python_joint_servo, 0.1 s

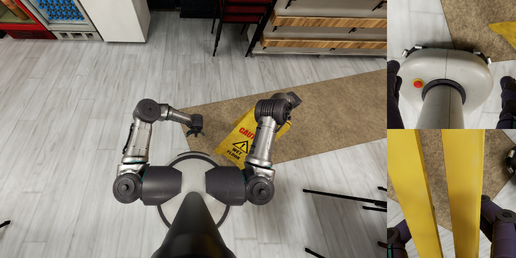R joints 108 13 -47 68 -130 59 -27, 346 -407 599, 0 0 -100, -82 58 0, 22, tips 0 -21 95, 8 13 95, -8 13 95. L joints 97 2 56 97 94 56 2, 272 -3 529, 0 -1 -100, 0 -100 1, 83, tips 0 50 96, 8 -49 97, -8 -49 97. Torso joints 24. Camera 24 21 1239, 37 -1 -93, 0 -100 2
right.servo_j([1.893, 0.221, -0.828, 1.191, -2.266, 1.032, -0.465])
right.gripper.move(0.022)
right.move_thumb(0.000, -0.021, 0.095)
right.move_index(0.008, 0.013, 0.095)
right.move_middle(-0.008, 0.013, 0.095)
left.servo_j([1.689, 0.035, 0.977, 1.698, 1.640, 0.984, 0.034])
left.gripper.move(0.083)
left.move_thumb(0.000, 0.050, 0.096)
left.move_index(0.008, -0.049, 0.097)
left.move_middle(-0.008, -0.049, 0.097)
torso.move(0.024)

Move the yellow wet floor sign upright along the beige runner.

right.servo_j([1.878, 0.195, -0.814, 1.136, -2.279, 1.059, -0.475])
right.gripper.move(0.006)
right.move_thumb(0.000, -0.003, 0.089)
right.move_index(0.008, -0.001, 0.091)
right.move_middle(-0.008, -0.001, 0.091)
left.servo_j([1.689, 0.036, 0.977, 1.700, 1.639, 0.983, 0.035])
